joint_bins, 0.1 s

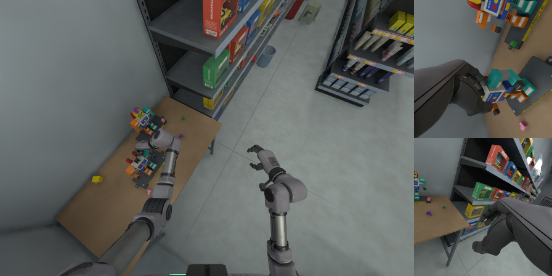R joints -21 4 136 20 -58 0, 404 -213 330, 31 29 -90, 94 7 34, 50, tips 15 15 124, 23 79 125, 5 79 125, -11 40 66, -27 37 60. L joints 18 -6 65 -55 -96 48, 445 355 219, -55 31 -78, -51 -86 2, 39, tips 15 -19 124, 23 -73 125, 5 -74 126, -11 -40 66, -27 -38 59. Torso joints 670. Base. Head 0 66. Camera 220 1 980, 41 0 -91, 0 -100 0

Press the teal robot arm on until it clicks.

128 127 128 128 128 128 132 128 128 128 128 128 128 128 128 128 128 128 128 128 128 128 128 128 131 125 127 127 117 128 128 128 128 128 128 128 128 128 128 128 128 128 128 128 128 128 128 128 128 128
